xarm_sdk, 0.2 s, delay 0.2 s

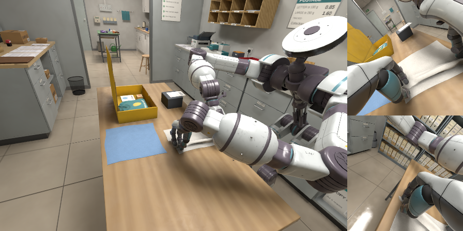R 636 48 21, 0 -1 -100, 0 100 -1, 13, tips 21 41 153, 29 75 154, 6 75 155. L 833 28 22, 0 1 -100, -1 100 1, 15, tips 21 -40 153, 30 -75 154, 6 -76 154. Base. Camera 1122 535 525, -37 -77 -52, -92 39 7
right.set_servo_cartesian([635.9, 47.8, 21.4, -179.6, 0.2, 179.8])
right.set_gripper_position(96)
right.move_thumb(21.2, 41.0, 153.2)
right.move_index(29.5, 74.8, 154.3)
right.move_middle(5.8, 74.9, 154.7)
left.set_servo_cartesian([833.2, 27.6, 22.5, 179.4, 0.2, -179.5])
left.set_gripper_position(106)
left.move_thumb(21.2, -40.4, 152.9)
left.move_index(30.0, -75.5, 154.2)
left.move_middle(5.6, -75.7, 154.4)
base.move(0.0, 0.0, 0.0)

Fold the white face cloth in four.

right.set_servo_cartesian([635.3, 54.9, 21.0, -179.6, 0.2, 179.8])
right.set_gripper_position(155)
right.move_thumb(21.2, 36.3, 153.2)
right.move_index(29.5, 78.6, 154.2)
right.move_middle(5.8, 78.8, 154.5)
left.set_servo_cartesian([833.2, 33.6, 22.2, 179.4, 0.2, -179.5])
left.set_gripper_position(176)
left.move_thumb(21.1, -35.9, 152.9)
left.move_index(30.0, -79.9, 154.2)
left.move_middle(5.6, -80.0, 154.4)
base.move(0.0, -0.2, 0.0)
